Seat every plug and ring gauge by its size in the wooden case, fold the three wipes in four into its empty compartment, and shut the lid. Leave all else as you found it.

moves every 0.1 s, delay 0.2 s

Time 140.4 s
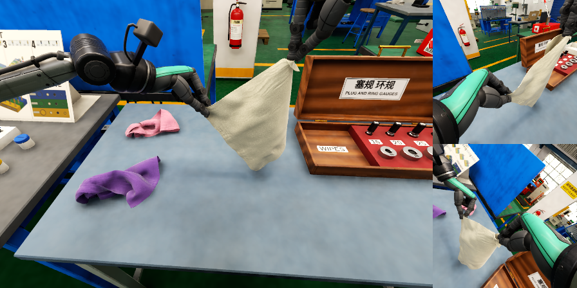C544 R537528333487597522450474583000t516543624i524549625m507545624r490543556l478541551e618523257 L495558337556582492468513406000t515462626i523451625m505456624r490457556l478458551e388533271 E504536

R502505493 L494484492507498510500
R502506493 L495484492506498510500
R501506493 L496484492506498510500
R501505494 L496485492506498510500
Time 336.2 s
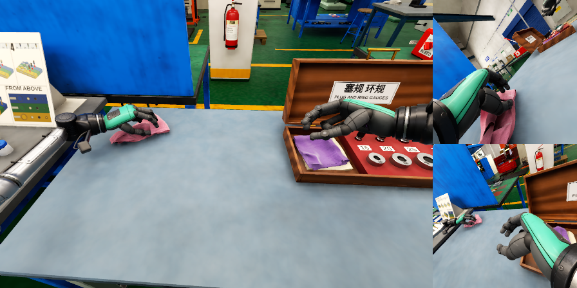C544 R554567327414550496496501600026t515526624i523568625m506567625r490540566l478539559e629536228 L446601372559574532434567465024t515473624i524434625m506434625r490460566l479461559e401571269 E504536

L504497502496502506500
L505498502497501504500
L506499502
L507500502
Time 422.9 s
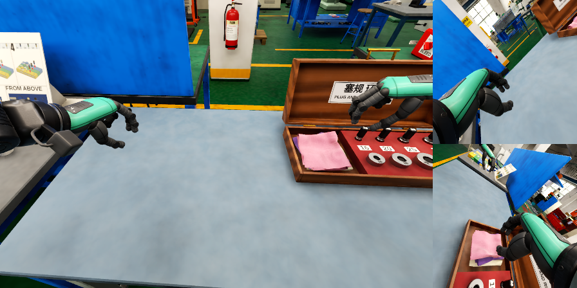C544 R591569337475596511412472539033t515523624i524571625m507571625r490541565l479539560e625536243 L449572329514594532462534414029t515475624i524431625m506431625r490459566l478460559e373528232 E504536

R499495498500502500500
hold
hold
hold
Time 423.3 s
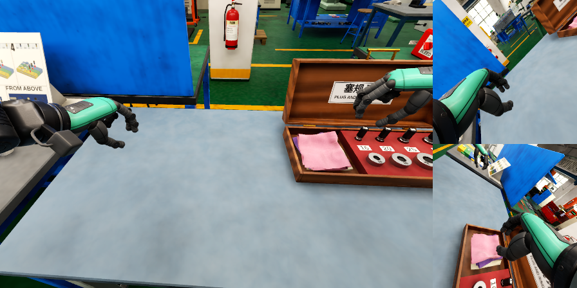C544 R590564335477596513416473546033t515523624i524571625m507571625r490541565l479539560e627534238 L449572329514594532462534414029t515475624i524431625m506431625r490459566l478460559e373528232 E504536

R502497502499502500500t500501500
R504493504499505500500t500507499i499498500m500497500r500500499l500500499
R507487508500509499500t500501500i499500500m499500500r500500501l500499500
R511482511500513499500t500506499i499497499m499497499r500500499l500500499
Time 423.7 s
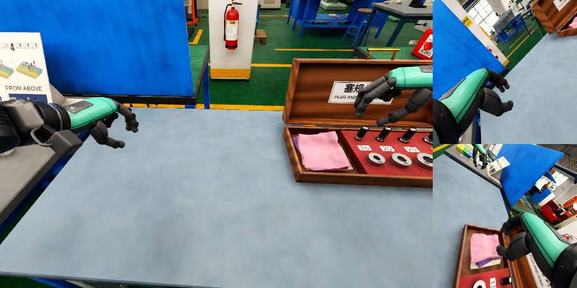C544 R590563335477596513417474548032t515523624i524571625m507571625r490541565l479539560e627534238 L449572329514594532462534414029t515475624i524431625m506431625r490459566l478460559e373528232 E504536

R513479513499515500500t500498501i500500501m500500501r500500501l500500501
R514477515499516500500t500502500i500499500m500498500l500500499
R514477515500516499500t500497501i501501501m500501501l500500501
R514476515500516499500
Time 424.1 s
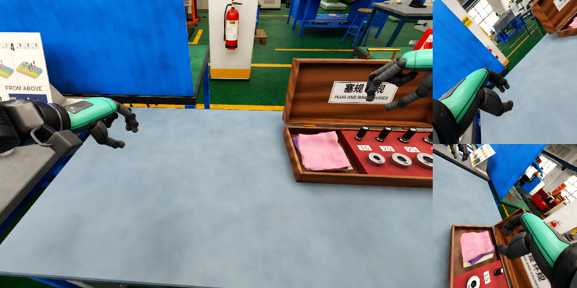C544 R595555341480597516427475564027t515527624i523569625m506569625r490541565l479539560e627533239 L449572329514594532462534414029t515475624i524431625m506431625r490459566l478460559e373528232 E504536

R514476515500516499500
R514477515500517499500
R513479516500516499500
R513482518499515499500l500500499
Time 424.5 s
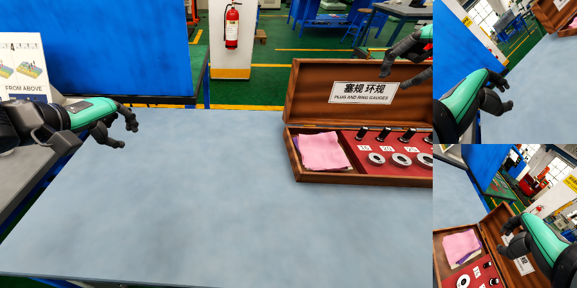C544 R602545347486597520445476580030t515525625i524570626m506569626r490541566l478539560e626530241 L449572329514594532462534414029t515475624i524431625m506431625r490459566l478460559e373528232 E504536

R512486520499514500500e494491514
R511489522500514500500e494489512
R511491523501513499500e492492516
R511492524501512499500e491494517 Le500502500
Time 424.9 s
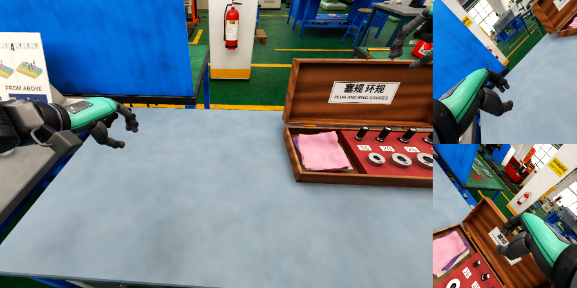C544 R608538356491597521464477590030t515525625i524570626m506569626r490541566l478539559e624527246 L449572329514594532462534414029t515475624i524431625m506431625r490459566l478460559e373528232 E504536

R510493524501512500500
R511494524500513499500
R510492524500513499500
R510493523500512500500
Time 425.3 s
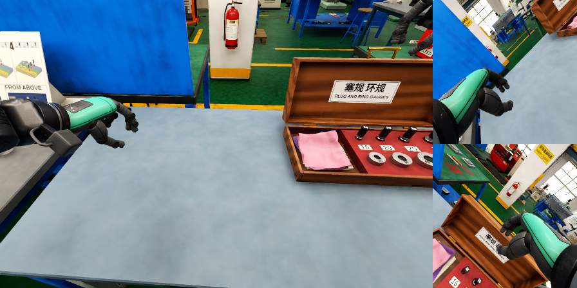C544 R612534366495597523481476595030t515525625i524570626m506569626r490541566l478539559e620523253 L449571329514594532462534414029t515475624i524431625m506431625r490459566l478460559e373528232 E504536

R509496522501510500500
R507500521501508499500
R506504519500507499500
R504506518500505500500
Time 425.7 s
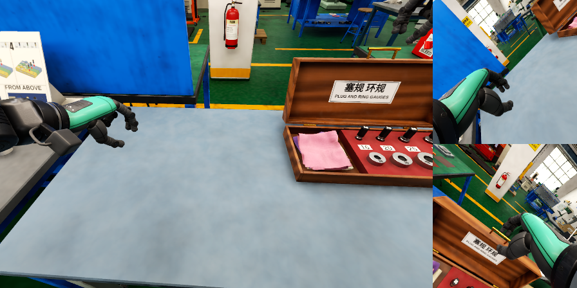C544 R617532376499597524497476597030t515525625i524570626m506569626r490541566l478539559e613520262 L449571329514594532462534414029t515475624i524431625m506431625r490459566l478460559e373528232 E504536

R503506517500504500500
R503505516501504499500
R502504512
R502503507500501500500
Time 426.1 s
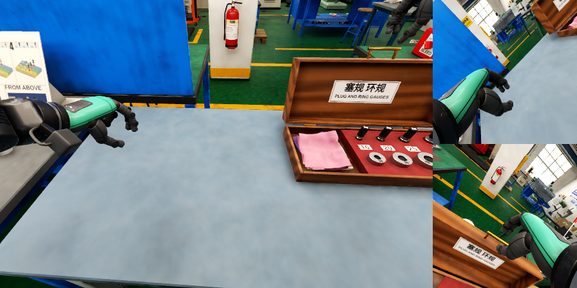C544 R619534384501597523505477597030t515525625i524570626m506569626r490541566l478539559e606519270 L449571329514594532462534414029t515475624i524431625m506431625r490459566l478460559e373528232 E504536

R501500503500501500500
hold
hold
R501500499
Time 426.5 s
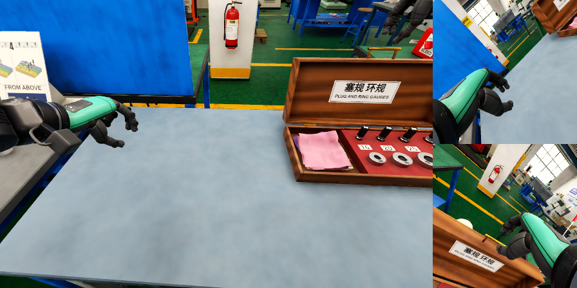C544 R619536387502597523506477597030t515525625i524570626m506569626r490541566l478539559e602518273 L449571329514594532462534414029t515475624i524431625m506431625r490459566l478460559e373528232 E504536

hold
hold
R500501500
R500502501
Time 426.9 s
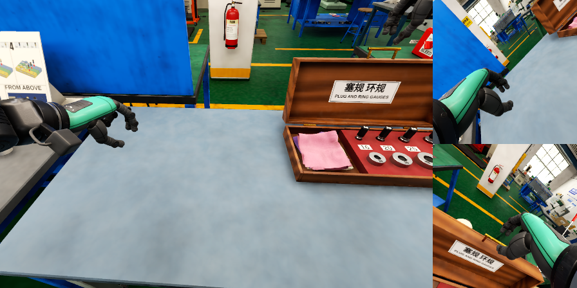C544 R620536386502597523507476597030t515525625i524570626m506569626r490541566l478539559e602519273 L449571329514594532462534414029t515475624i524431625m506431625r490459566l478460559e373528232 E504536

R501505502
R501508502
R501510502
R502510502
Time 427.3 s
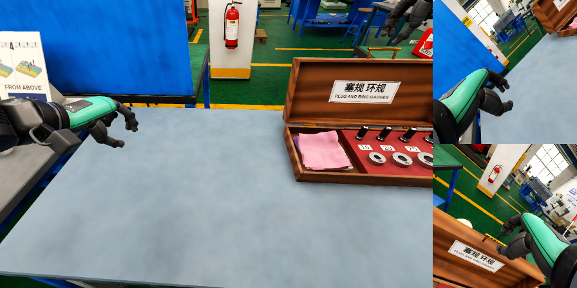C544 R620537387502597524507476597030t515525625i524570626m506569626r490541566l478539559e602519273 L449571329514594532462534414029t515475624i524431625m506431625r490459566l478460559e373528232 E504536

R502510503
R501510503501500501500
R500510502
R501509502
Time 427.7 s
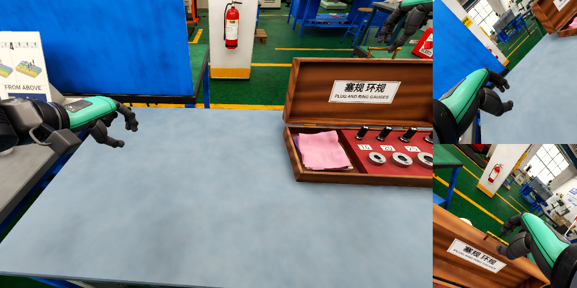C544 R620542388502597524506476597030t515525625i524570626m506569626r490541566l478539559e602521274 L449571329514594532462534414029t515475624i524431625m506431625r490459566l478460559e373528232 E504536

R501506502
R501504501
R500502500
hold
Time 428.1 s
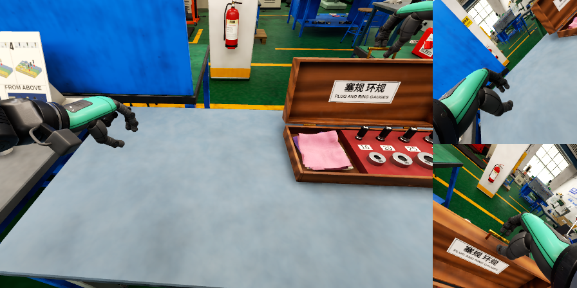C544 R621545389501597524507476597030t515525625i524570626m506569626r490541566l478539559e602523274 L449571329514594532462534414029t515475624i524431625m506431625r490459566l478460559e373528232 E504536

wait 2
Rt500506500i500493500m500494500
hold
Rt500506500i500493500m500494500
Rt500505500i500493500m500494500
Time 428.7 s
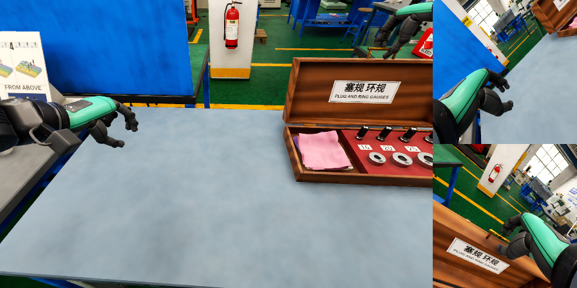C544 R621546389501597524507476597027t515526625i524568626m506568626r490541566l478539559e602523274 L449571329514594532462534414029t515475624i524431625m506431625r490459566l478460559e373528232 E504536

Rt500505500i500493500m500494500
Rt500505499i500492499m500494499
Rt500505499i500492499m500494499
Rt500505500i499498500m500495500
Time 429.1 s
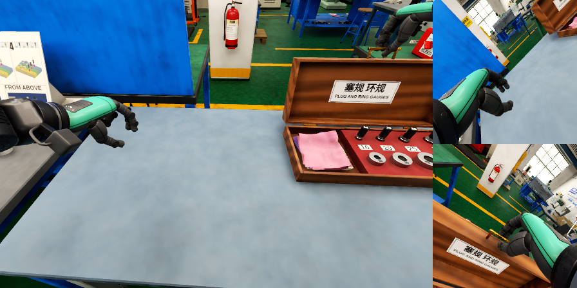C544 R621546389501597524507476597011t515533625i524558626m506560626r490541566l478539559e602523274 L449571329514594532462534414029t515475624i524431625m506431625r490459566l478460559e373528232 E504536

Ri499499499m501500500
Rt500503499i499495498m500498499
Rt501511495i498490496m500493496r500500498l501500498
Rt502520491i497486495m499489494r500500497
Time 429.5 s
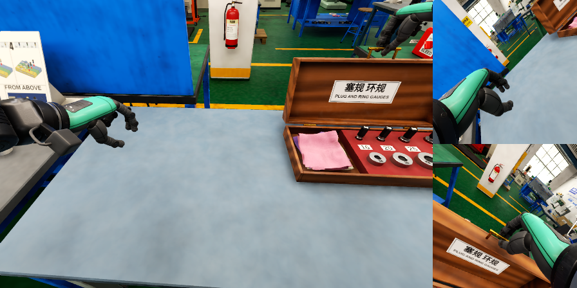C544 R621546389501597524507476597002t515538625i524555626m506555626r490541566l478539559e602523274 L449571329514594532462534414029t515475624i524431625m506431625r490459566l478460559e373528232 E504536

Rt502522490i496487495m499490494r500500497l501501497
Ri496487495m499491495r500500497
Rt502521491m499493497r500500497l501500498
Rr500500497l500500498
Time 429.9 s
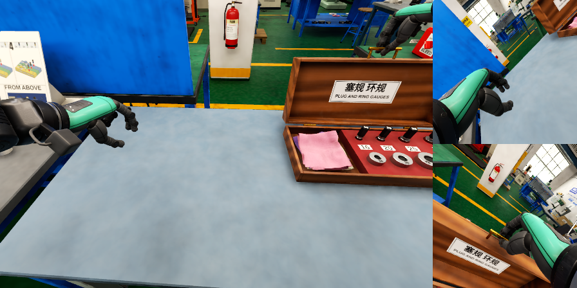C544 R621547389501597524507476597000t516541623i524551625m506551623r490541563l479539557e602523274 L449571329514594532462534414029t515475624i524431625m506431625r490459566l478460559e373528232 E504536

Rr500500497l500500498
R500496498
R500495496r500501497l500501498
R500494493501500500500
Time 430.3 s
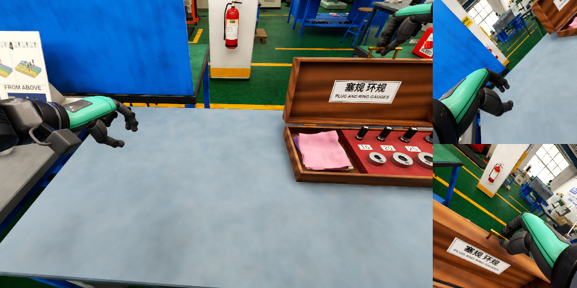C544 R621547389501597524507476597000t515541623i523551625m505550624r490540560l479540554e602524274 L449571329514594532462534414029t515475624i524431625m506431625r490459566l478460559e373528232 E504536

R500494492e511497487
R500494491502500500500r500501499l500501499e513497487
R500494490
R500494489501500500500
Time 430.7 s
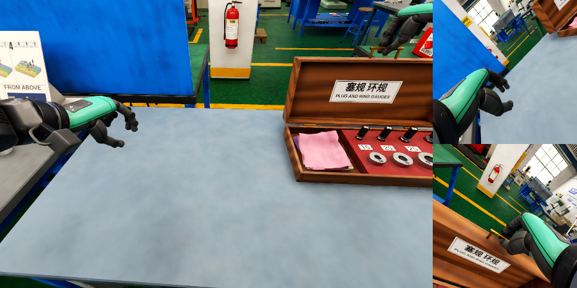C544 R621546387501597525507475597000t515541623i523551625m505550624r490541557l479541552e606523271 L449571329514594532462534414029t515475624i524431625m506431625r490459566l478460559e373528231 E504536

R500495488502500500500r499501499l500500499
R500495486
R500496485502500500500
R500496485t501521491i498487495
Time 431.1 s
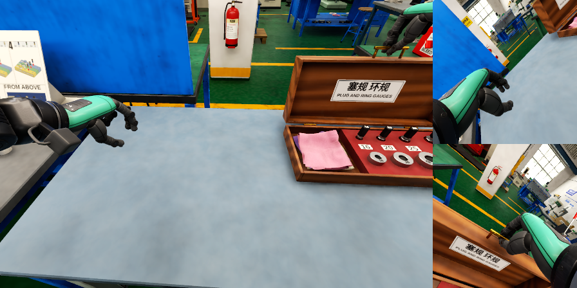C544 R620545383501596528507472596000t515541623i523551625m505550624r490542556l478542551e611524265 L449571329514594532462534414029t515475624i524431625m506431625r490459566l478460559e373528231 E504536

R499497485502500499500 L500499499
R499497484
R499497483502500500500
R499497482502500500500
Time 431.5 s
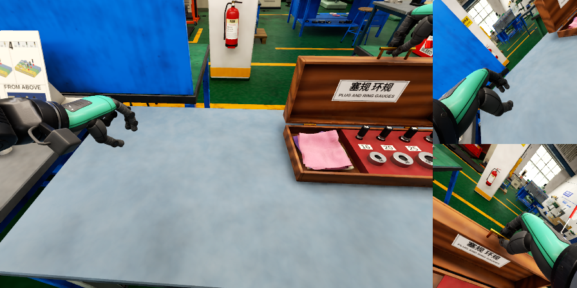C544 R620544378502595531507469595000t515542623i525551626m505550624r490543556l478542551e617525258 L449571329514594531462534414029t515475624i524431625m506431625r490459566l478460559e373528232 E504536

R499497482502499500500
R499498481502499500500
R499499481502500500500
R498499481502500500500
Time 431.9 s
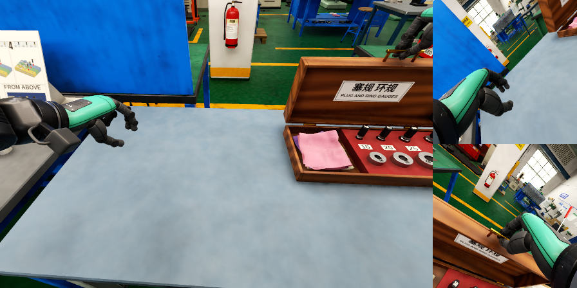C544 R620543371502594534507466594000t516542623i526551626m505549623r490543556l478542551e622526250 L449571329514594532462534414029t515475624i524431625m506431625r490459566l478460559e373528232 E504536

R498500480503500500500
R499501480503499500500m500492496
R499501480502499500500
R499502479502500500500
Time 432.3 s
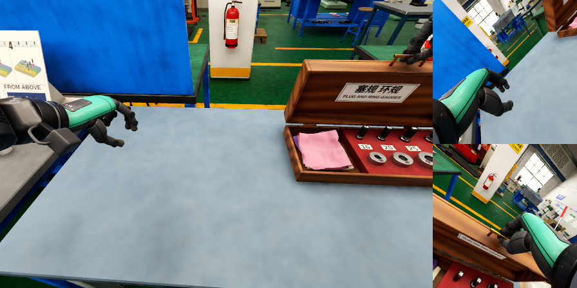C544 R619543363503593538507462592000t516542623i526551626m505549623r490543556l478542551e626528241 L449571329514594532462534414029t515475624i524431625m506431625r490459566l478460559e373528231 E504536

R498503479503500500500
R498504479503499500500
R499505480502499500500
R499505480502500499500
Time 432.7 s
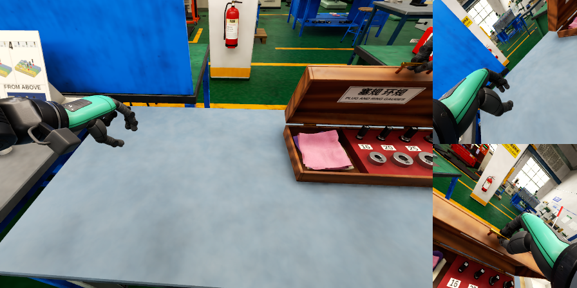C544 R618545354503591541507459591000t516542623i525550626m507548623r490543556l478542551e628530231 L449571329514594532462534414029t515475624i524431625m506431625r490459566l478460559e373528231 E504536

R498506480503500499500
R498507480503500500500
R499508480503500500500
R499509481502499500500
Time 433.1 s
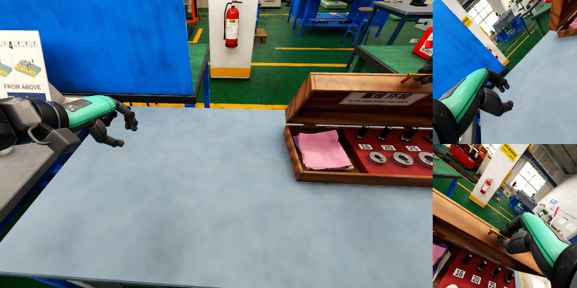C544 R618548346504589545507455589000t516542623i525550625m507548623r490543556l478542551e630531221 L449571329514594532462534414029t515475624i524431625m506431625r490459566l478460559e373528231 E504536

R499509481502499500500
R499510482503500500500
R499511483503500500500
R499511483502500500500
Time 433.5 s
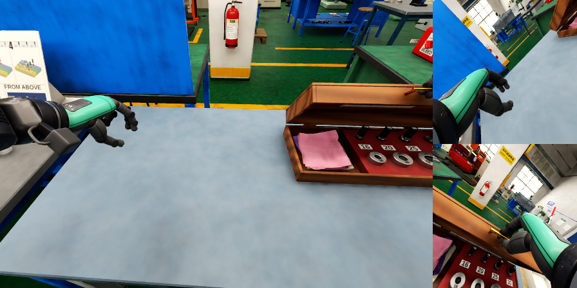C544 R617552338503587549506451587000t516542623i525550625m506548623r490543556l478542551e629532211 L449571329514594532462534414029t515475624i524431625m506431625r490459566l478460559e373528232 E504536

R499512483502500500500
R499512485503499500500
R499512485503499500500
R499513486502500500500
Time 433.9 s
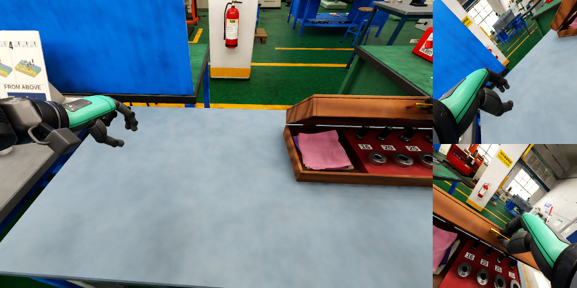C544 R617557331504585553507447585000t516542623i525550625m506548623r490543556l478542551e628533202 L449571329514594532462534414029t515475624i524431625m506431625r490459566l478460559e373528232 E504536

R499512487502500499500e496507486
R499512488503500499500
R499513489503500500500
R499513488502500500500
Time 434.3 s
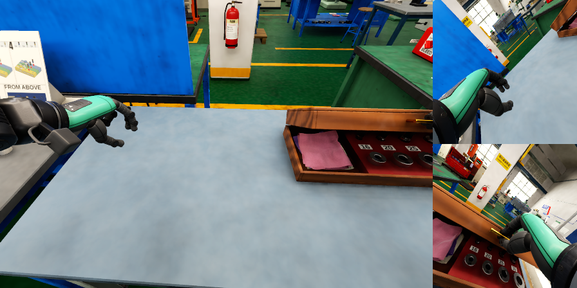C544 R616563326504583556506444583000t516542623i525550625m506548623r490543556l478542551e626534195 L449571329514594532462534414029t515475624i524431625m506431625r490459566l478460559e373528232 E504536

R500512490502500500500
R500512491502499500500
R500512491502500500500t502521490i495488495
R500512492502500499500
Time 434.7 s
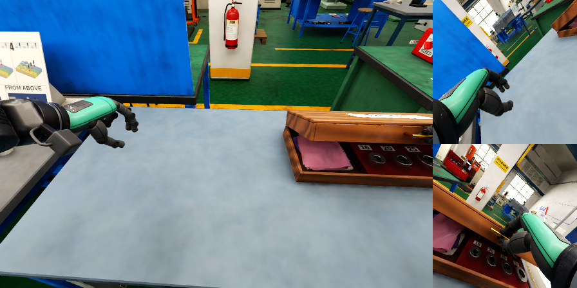C544 R616570321504580559506441580000t516542623i525550625m506548623r490543556l478542551e624538190 L449571329514594531462534414029t515475624i524431625m506431625r490459566l478460559e373528232 E504536

R500511492502500499500
R500511493502500500500
R500510494
R501509494501500500500
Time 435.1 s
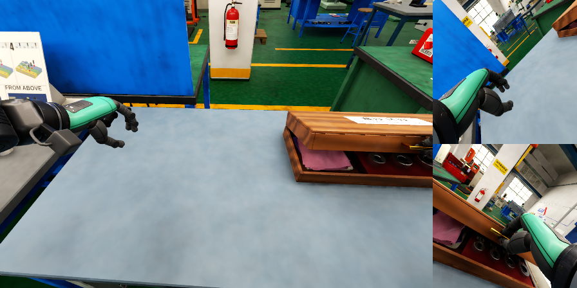C544 R616575318505579562506438578000t516543623i525550626m506548623r490543556l478542551e622543186 L449571329514594532462534414029t515475624i524431625m506431625r490459566l478460559e373528232 E504536

R501509495501500500500
R500508496501500500500
R500507496501500500500
R500506496501499499500
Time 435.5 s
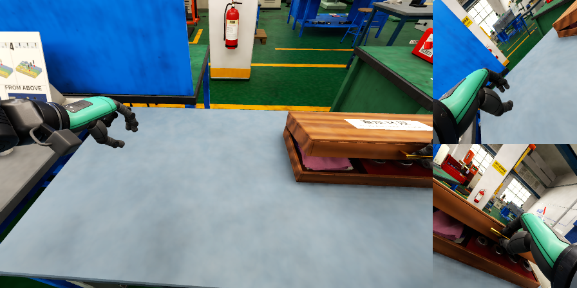C544 R616580316504577563506437577000t516543623i525550626m506547623r490543556l478542551e620548184 L449571329514594532462534414029t515475624i524431625m506431625r490459566l478460559e373528232 E504536

R500505497501499499500
R500503498501500500500
hold
hold
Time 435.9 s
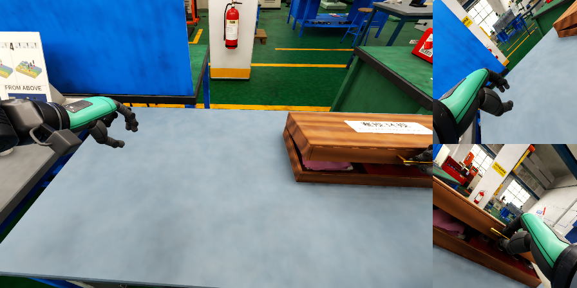C544 R615583315504576565505435576000t516543623i525550626m506547623r490543556l478542551e618551182 L449571329514594532462534414029t515475624i524431625m506431625r490459566l478460559e373528232 E504536

R501501498
R501503497
R501505497501500500500
R501506497
